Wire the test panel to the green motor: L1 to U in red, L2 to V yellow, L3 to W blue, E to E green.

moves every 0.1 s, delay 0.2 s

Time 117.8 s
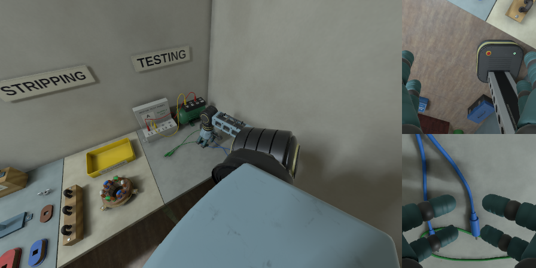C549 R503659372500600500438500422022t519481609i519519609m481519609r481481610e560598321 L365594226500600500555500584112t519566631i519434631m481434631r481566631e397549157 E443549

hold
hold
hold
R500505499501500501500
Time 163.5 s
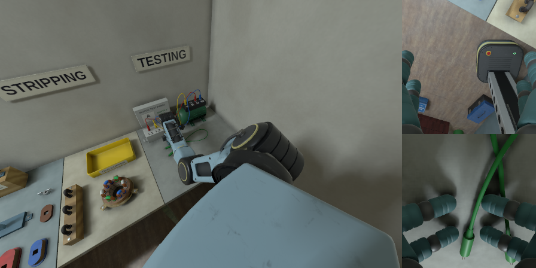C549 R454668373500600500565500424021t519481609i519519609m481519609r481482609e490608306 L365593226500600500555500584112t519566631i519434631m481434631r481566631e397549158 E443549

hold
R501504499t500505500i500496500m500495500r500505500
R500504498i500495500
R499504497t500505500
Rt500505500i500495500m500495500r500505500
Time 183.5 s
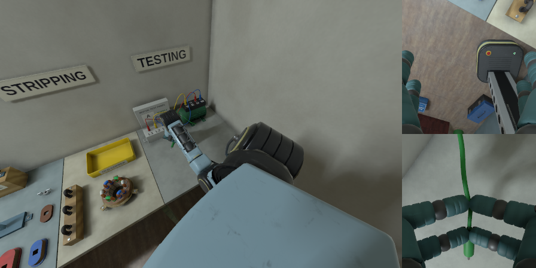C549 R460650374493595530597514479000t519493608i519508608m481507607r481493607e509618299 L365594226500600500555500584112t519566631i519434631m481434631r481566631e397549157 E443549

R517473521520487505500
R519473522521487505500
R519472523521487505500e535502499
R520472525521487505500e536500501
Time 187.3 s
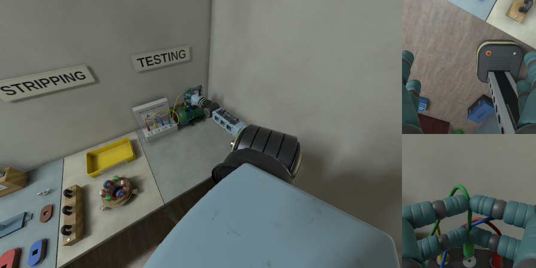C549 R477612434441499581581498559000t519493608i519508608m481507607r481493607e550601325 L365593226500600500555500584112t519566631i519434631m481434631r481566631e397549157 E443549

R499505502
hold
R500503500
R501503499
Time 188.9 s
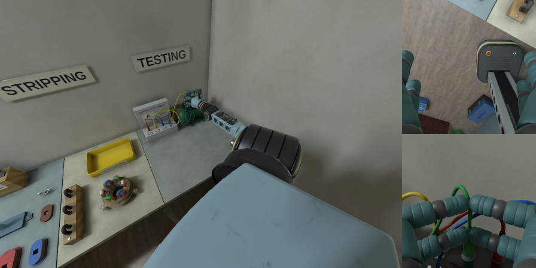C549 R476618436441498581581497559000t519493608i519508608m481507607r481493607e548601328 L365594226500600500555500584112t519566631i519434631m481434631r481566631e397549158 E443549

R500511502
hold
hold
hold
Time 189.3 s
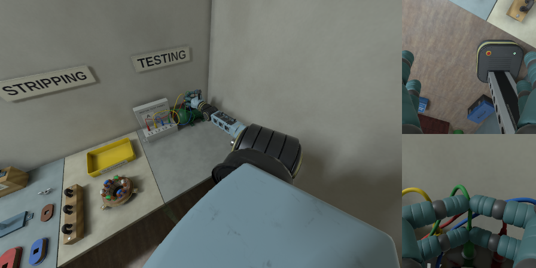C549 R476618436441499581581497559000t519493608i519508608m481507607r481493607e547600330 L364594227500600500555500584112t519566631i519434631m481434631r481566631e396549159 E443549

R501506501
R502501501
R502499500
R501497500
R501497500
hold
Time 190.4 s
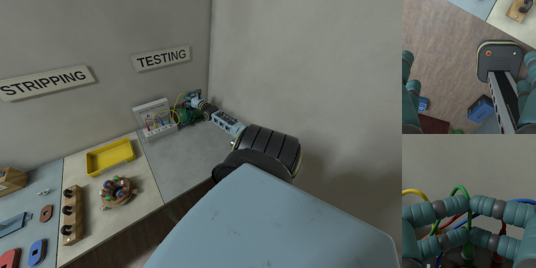C549 R477617435441500581581498559000t519493608i519508608m481507607r481493607e549601327 L365593226500600500555500584112t519566631i519434631m481434631r481566631e397549157 E443549

Rt500488501i500511501m500512502r500488502
Rt500489501i500512502m500513503r500487503
Rt500494501i500507501m500507502r500492502
Rt500498500
hold
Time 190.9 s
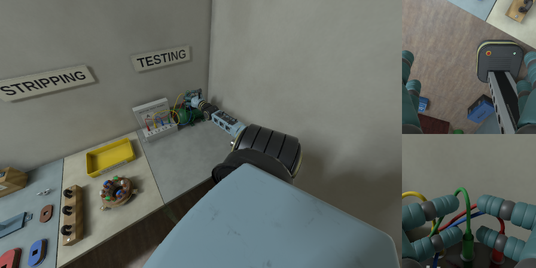C549 R477617435441499581581497559021t519481609i519518609m481518608r481482609e549601327 L365593226500600500555500584112t519566631i519434631m481434631r481566631e397549157 E443549

R502499497t500501500
R505497493499500499500
R508495487498500499500
R511492481498499499500r500500501
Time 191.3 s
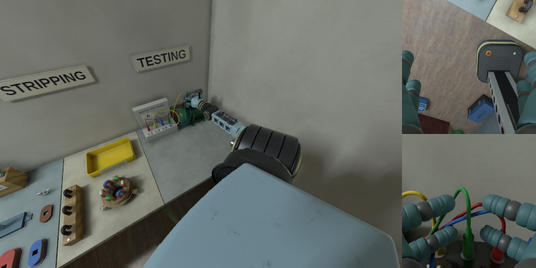C549 R477617434441500581581497559023t519481609i519520609m481519609r481480609e550601326 L365593226500600500555500584112t519566631i519434631m481434631r481566631e397549157 E443549

R514490475497499498500r500501500
R515489469496499497500
R515488461495499497500
R514487454495499496500
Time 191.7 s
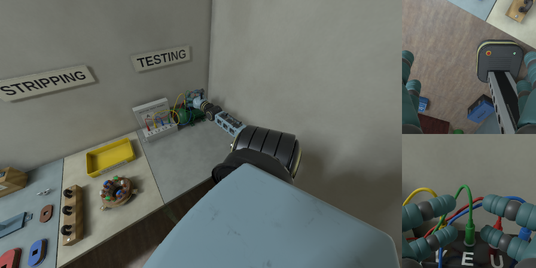C549 R481615427441504580580498560022t519481609i519520609m481519609r481481609e555603319 L365593226500600500555500584112t519566631i519434631m481434631r481566631e397549157 E443549

R512488458496499497500
R508492472497500498500
hold
hold
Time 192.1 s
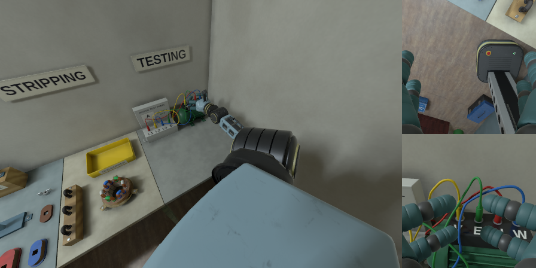C549 R484611415440511579580498560022t519481609i519520609m481519609r481481609e559607307 L365593226500600500555500584112t519566631i519434631m481434631r481566631e397549157 E443549

hold
hold
hold
R500496478497500498500t500491503i500509503m500509503r500491503
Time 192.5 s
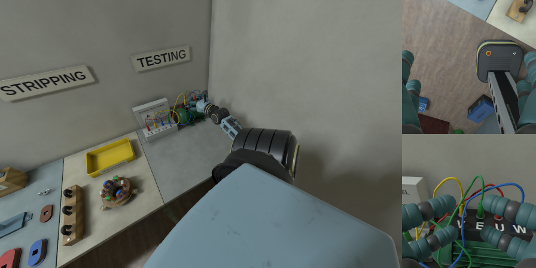C549 R485611414440511580580498560022t519481609i519520609m481519609r481481609e559608306 L365593226500600500555500584112t519566631i519434631m481434631r481566631e397549157 E443549

R499494457495500496500t500479515i500522518m500522518r500477518e498511464
R497495443492501495500t500469521i500534522m500534521r500465521
R494496440492501494500t500461517i500536518m500536518r500464518
R491499444492502494500
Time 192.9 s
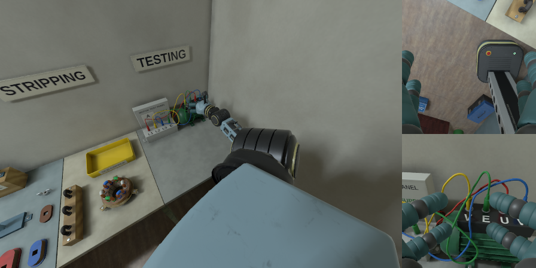C549 R484611404441517579580498560059t519462623i519537623m481537624r481463624e558611297 L365593226500600500555500584112t519566631i519434631m481434631r481566631e397549157 E443549

R490502450492502495500i500517502m500517502r500483502
R490504457493503496500i500508500
R491505463493503496500
R494504470494503497500
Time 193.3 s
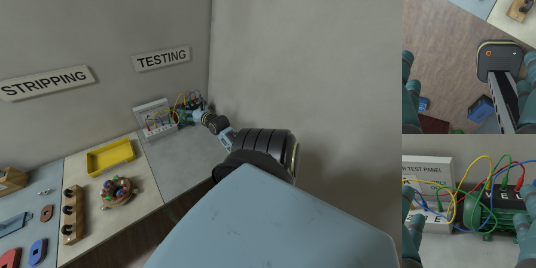C549 R481611386445528579582499558112t519434631i519565631m481565631r481435632e553615283 L365594226500600500555500584112t519566631i519434631m481434631r481566631e397549157 E443549

R496504476495503497500
R498503485
R499502492
R500501497499500500500
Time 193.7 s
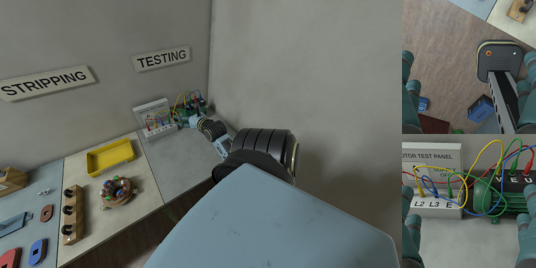C549 R479613379448533579583499555112t519434631i519566631m481566631r481434631e548616275 L365594226500600500555500584112t519566631i519434631m481434631r481566631e397549158 E443549

hold
hold
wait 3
R502500500e503499502
Re503499503
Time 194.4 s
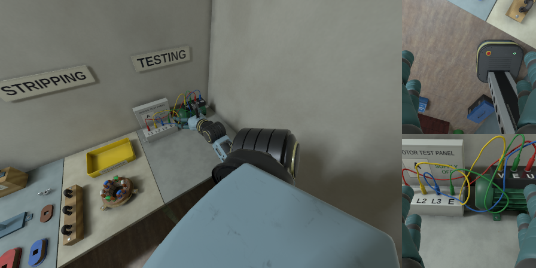C549 R479613378448534578583499555112t519434631i519566631m481566631r481434631e548616274 L365594226500600500555500584112t519566631i519434631m481434631r481566631e397549158 E443549

hold
hold
hold
R501500500
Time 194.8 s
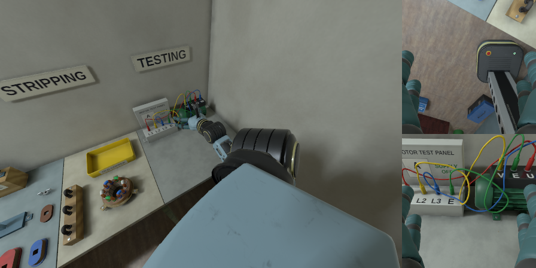C549 R479613378448534578583499555112t519434631i519566631m481566631r481434631e548616274 L365594226500600500555500584112t519566631i519434631m481434631r481566631e397549157 E443549

hold
hold
hold
hold
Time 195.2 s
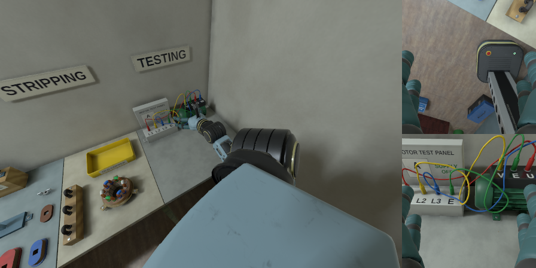C549 R479613379448534578583499555112t519434631i519566631m481566631r481434631e549616274 L365594226500600500555500584112t519566631i519434631m481434631r481566631e397549157 E443549

hold
hold
hold
hold
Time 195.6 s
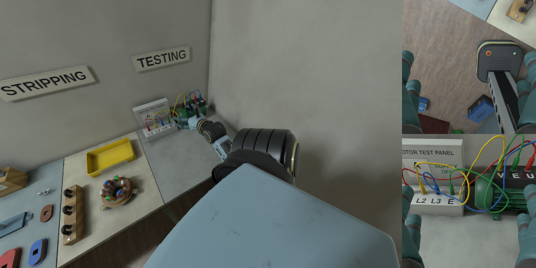C549 R479613379448534578583499555112t519434631i519566631m481566631r481434631e549616274 L365594226500600500555500584112t519566631i519434631m481434631r481566631e397549157 E443549

done
